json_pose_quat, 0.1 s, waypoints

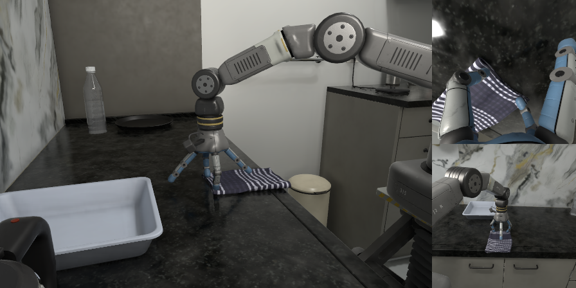R 473 -247 835, -1 0 -100, 2 -100 0, 66, tips 0 -40 123, 96 0 108, 0 40 123, -95 0 110. Camera 636 452 1134, -23 -93 -28, -97 25 -1
{"arm": {"position": [0.473, -0.247, 0.835], "rotation": [0.001, 1.000, 0.009, -0.004], "gripper": 0.066, "thumb": [0.000, -0.040, 0.123], "index": [0.096, 0.000, 0.108], "middle": [0.000, 0.040, 0.123], "ring": [-0.095, 0.000, 0.110]}}

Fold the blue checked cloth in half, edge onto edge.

{"arm": {"position": [0.498, -0.245, 0.832], "rotation": [0.001, 1.000, 0.008, -0.003], "gripper": 0.067, "thumb": [0.000, -0.041, 0.123], "index": [0.097, 0.000, 0.109], "ring": [-0.097, 0.000, 0.108]}}
